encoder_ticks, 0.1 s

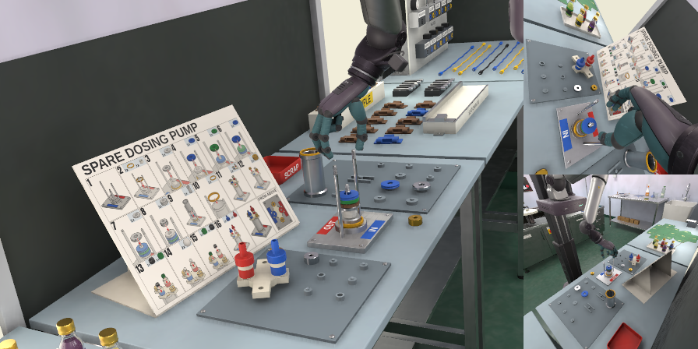R joints -20 75 -37 109 -56 -63 30, 487 3 986, 2 -2 -100, 71 70 0, 52, tips 15 13 124, 24 80 126, 6 80 125, -10 40 66, -21 39 60. Torso joints 972. Base. Camera -12 1119 1369, 50 -80 -32, -86 -49 -13
1819,2899,1627,3284,1416,1331,2391,52,15,13,124,24,80,126,6,80,125,-10,40,66,-21,39,60,972,0,0,2048

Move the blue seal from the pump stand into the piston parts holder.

1822,2918,1630,3273,1428,1328,2387,52,15,13,124,24,80,126,6,80,125,-10,40,66,-21,39,60,971,0,0,2048
